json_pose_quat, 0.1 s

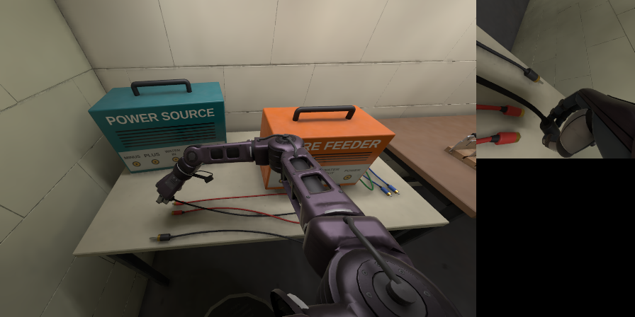R 522 29 880, 41 28 -87, -51 86 3, 15, tips 12 25 104, 21 52 106, 6 54 104, -8 34 48, -18 34 43. Base. Head -28 43. Camera 125 -41 1363, 65 -34 -68, -46 -89 0
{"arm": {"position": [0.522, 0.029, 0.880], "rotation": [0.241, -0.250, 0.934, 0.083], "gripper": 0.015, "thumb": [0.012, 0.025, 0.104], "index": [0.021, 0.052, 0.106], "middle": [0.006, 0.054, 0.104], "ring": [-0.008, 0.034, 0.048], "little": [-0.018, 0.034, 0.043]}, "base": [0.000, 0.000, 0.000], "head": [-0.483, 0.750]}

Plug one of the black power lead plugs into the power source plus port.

{"arm": {"position": [0.552, 0.019, 0.881], "rotation": [0.268, -0.119, 0.955, 0.044], "gripper": 0.001, "thumb": [0.016, 0.053, 0.092], "index": [0.018, 0.036, 0.100], "middle": [0.005, 0.043, 0.099]}}
